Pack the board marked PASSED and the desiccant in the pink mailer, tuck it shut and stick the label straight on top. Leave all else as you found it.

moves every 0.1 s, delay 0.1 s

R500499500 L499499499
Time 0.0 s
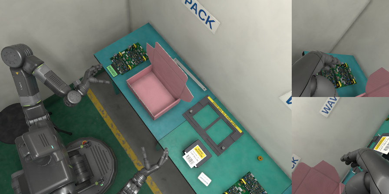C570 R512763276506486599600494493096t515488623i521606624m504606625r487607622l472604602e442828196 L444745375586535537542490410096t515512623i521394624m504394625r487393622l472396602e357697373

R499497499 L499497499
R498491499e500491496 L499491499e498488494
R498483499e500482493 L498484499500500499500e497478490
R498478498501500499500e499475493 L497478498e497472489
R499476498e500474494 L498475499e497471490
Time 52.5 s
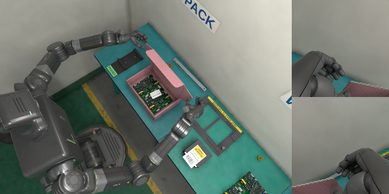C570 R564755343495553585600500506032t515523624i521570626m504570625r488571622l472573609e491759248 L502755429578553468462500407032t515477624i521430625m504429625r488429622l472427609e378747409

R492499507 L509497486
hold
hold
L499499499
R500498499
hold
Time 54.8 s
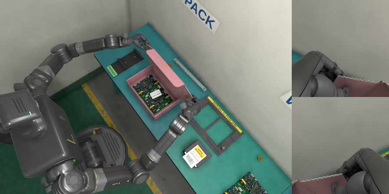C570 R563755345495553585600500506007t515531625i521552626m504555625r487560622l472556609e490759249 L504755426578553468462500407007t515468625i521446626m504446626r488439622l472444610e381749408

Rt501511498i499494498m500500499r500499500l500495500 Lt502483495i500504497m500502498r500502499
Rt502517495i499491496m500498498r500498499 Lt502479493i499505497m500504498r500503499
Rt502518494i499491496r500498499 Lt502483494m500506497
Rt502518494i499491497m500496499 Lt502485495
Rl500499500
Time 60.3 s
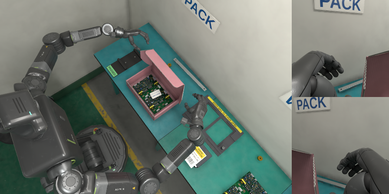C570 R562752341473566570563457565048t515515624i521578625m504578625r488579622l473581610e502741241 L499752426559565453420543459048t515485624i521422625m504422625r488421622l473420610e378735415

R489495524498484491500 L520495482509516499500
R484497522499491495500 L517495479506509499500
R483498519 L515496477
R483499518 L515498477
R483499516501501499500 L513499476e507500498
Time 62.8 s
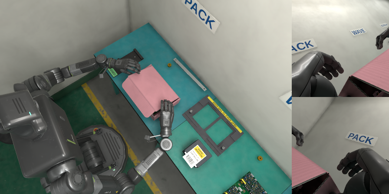C570 R526776339500552586504414552047t515516624i521578625m504578625r488579622l473581610e472777233 L486777392582552474450586512048t516485625i521422625m504422625r488421622l473420610e363774385

R505491491500499501500t508501500e507494492 L500496498503504505500
R511481480e512489483 L500493500507508511500t506497500
R508478474496502501500t504500501e511487471 L500492503508509514500t503498500
R499480473491504501500t496499501 L500493504508509514500t500499500
R486481474486505500500t493498500 L500492504508509513500t499500500
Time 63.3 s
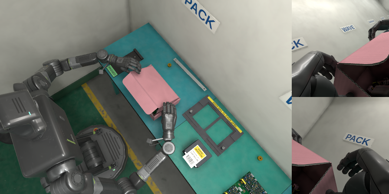C570 R528770332500554584505416554046t523517624i521578625m504578625r488579622l473581610e476773226 L486775393571564472440577524046t521482624i521421625m504422625r488421622l473420610e364764397

R475483476482507500500t493499500 L500492504508509512500t498500500
R472485481481507500500 L500493504508508512500t497501500i500502500
R473487486484506501500e516460469 L499494504507507511500t495502500
R474489490486506501500e507480486 L500494504507506510500
R471493498490507501500 L500494504508507511500
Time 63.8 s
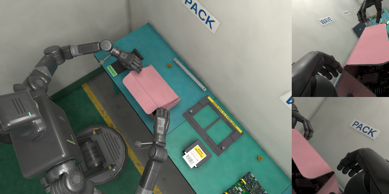C570 R517763320509577563513436576048t515515625i521578625m504578625r488579622l473581610e484753200 L486773395550582473430557544046t518483624i521422625m504422625r488421622l473420610e371750408

R469497507495507500500 L500493504508508512500
R467502519501506499500 L500495502
R466505529505506498500 L500498500501501502500
R465507535506506497500
R465507536507506497500 L499498500
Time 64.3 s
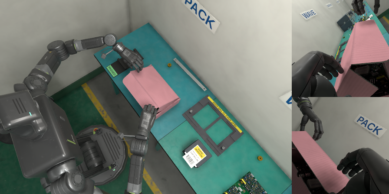C570 R500763327516580557521440577048t515515625i521578625m504578625r488579622l473581610e479765208 L485771397535591478428541556047t515484624i521422625m504422625r488421622l473420610e378745411

R465508535507505498500
R466508535507505498500
R466509536507505497500
R468509534506505497500
R475510529505505498500
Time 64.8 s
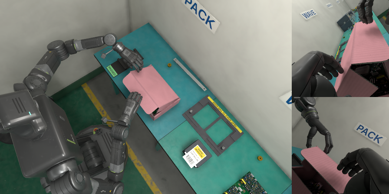C570 R482767348526572565526430567048t515515625i521578625m504578625r488579622l473581610e455786231 L485771397535591477428542556047t515484624i521422625m504422625r488421622l473420610e378744411

R486511522504503499500
R499514514502501499500
R508516509
R511516507
R512516507
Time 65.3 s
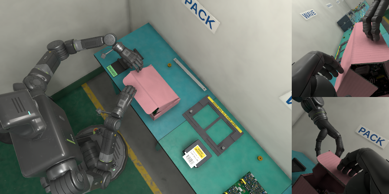C570 R477774360531567567527426561048t515515625i521578625m505578625r488579622l473581610e441790241 L485771397535591477428542556047t515484624i521422625m504422625r488421622l473420610e378744411

R513516508
R513514508
R509508505r499501501
hold
Rr498502501l499500499
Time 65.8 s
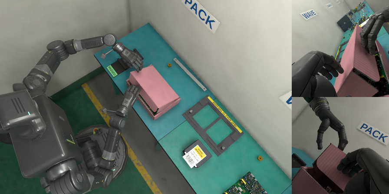C570 R482781364531567568527426561048t515515625i521578625m505578625r488577621l473581610e443789243 L485771397535591477428542556047t515484624i521422625m504422625r488421622l473420610e378744411

Rr498503501
hold
hold
L502500499
hold
Rr499503500 L502500499
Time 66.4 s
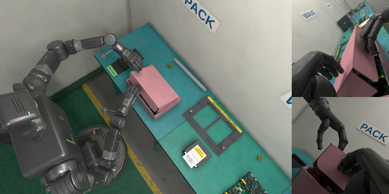C570 R482781364531567568527426561048t515515625i521578625m505578625r487578622l472581609e443789243 L485771397535591477428542556047t515484624i521422625m504422625r488421622l473420610e378745411

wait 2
R502502499r499503501
R501507499 L499504498503501497500
R501513498 L496509496505501494500
R500515498 L494511495505500493500e484503498
R500514498 L495510496505499493500
